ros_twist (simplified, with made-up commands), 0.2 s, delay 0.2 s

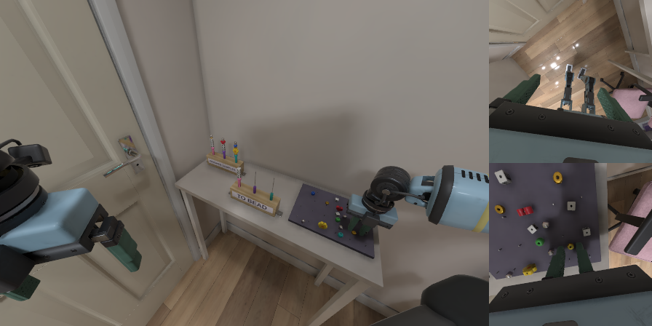R 394 -460 839, 0 0 -100, -70 -72 0, 22. L 329 160 1097, 0 0 -100, 0 -100 0, 110. Base. Camera 194 -22 1337, 78 -20 -60, -25 -97 0

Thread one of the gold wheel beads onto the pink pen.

right_twist: {linear: {x: 0.000, y: 0.001, z: -0.003}, angular: {x: 0.00, y: 0.00, z: 0.00}}
right_gripper: {position: 0.022}
left_twist: {linear: {x: 0.000, y: 0.000, z: 0.000}, angular: {x: 0.00, y: 0.00, z: 0.00}}
left_gripper: {position: 0.110}
cmd_vel: {linear: {x: 0.000, y: 0.000}, angular: {z: 0.00}}
